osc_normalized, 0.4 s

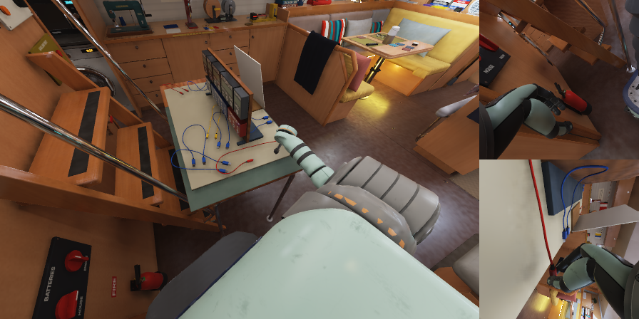R 373 -636 879, -19 -64 -74, 96 -28 0, 1, tips 14 30 105, 13 50 107, 6 38 53. L 134 341 610, 0 0 -100, -98 17 0, 22, tips 12 -22 104, 18 -57 105, 4 -57 105. Base. Head -39 51. Camera 65 -49 1475, 46 -40 -79, -63 -77 2

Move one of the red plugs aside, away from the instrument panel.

[0.003, -0.002, -0.170, 0.000, 0.000, 0.000, 1.00, -0.011, -0.011, 0.006, -0.003, 0.008, 0.002, 0.000, 0.000, 0.000, 0.000, 0.000, 0.000, 0.000, 0.000, 0.000, 0.43, 0.000, 0.000, 0.000, 0.000, 0.000, 0.000, 0.000, 0.000, 0.000, 0.000, 0.000, 0.000, 0.000, 0.000]
